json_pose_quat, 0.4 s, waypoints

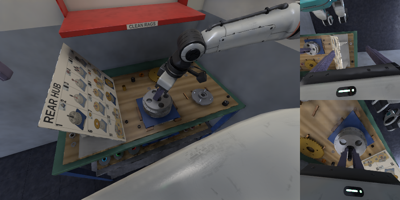R 423 -193 119, 25 18 -95, -58 82 0, 19. L 386 212 382, 0 0 -100, 0 100 0, 128. Base. Head -24 52. Camera 139 -30 501, 57 -25 -79, -40 -92 0
{"right": {"position": [0.423, -0.193, 0.119], "rotation": [0.150, -0.300, 0.941, 0.049], "gripper": 0.019}, "left": {"position": [0.386, 0.212, 0.382], "rotation": [0.000, 0.000, 1.000, 0.000], "gripper": 0.128}, "base": [0.000, 0.000, 0.000], "head": [-0.415, 0.904]}

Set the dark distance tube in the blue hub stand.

{"right": {"position": [0.423, -0.194, 0.119], "rotation": [0.148, -0.297, 0.942, 0.048], "gripper": 0.034}, "head": [-0.413, 0.904]}
